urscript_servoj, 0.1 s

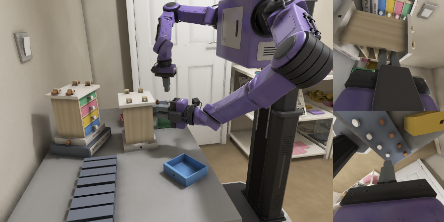R joints 105 44 55 124 62 88 -10, 367 -178 110, -8 -16 -98, 88 -48 0, 0. L joints 60 67 63 120 -95 62 31, 464 157 130, 86 -50 0, 0 0 100, 14. Torso joints 790. Base. Camera 520 936 428, -12 -92 -36, -99 14 -3
servoj([1.8246, 0.7699, 0.9618, 2.1645, 1.0812, 1.5354, -0.1778]) # right
rq_move(255) # right
servoj([1.0499, 1.1615, 1.1073, 2.0997, -1.6581, 1.0826, 0.5334]) # left
rq_move(216) # left
set_torso([0.790])
set_base([0.000, 0.000, 0.0000])

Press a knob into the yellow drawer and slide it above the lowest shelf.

servoj([1.7799, 0.7661, 0.9469, 2.1457, 1.0548, 1.4904, -0.1570]) # right
rq_move(168) # right
servoj([1.0400, 1.2810, 1.0634, 2.1907, -1.6677, 1.0819, 0.5498]) # left
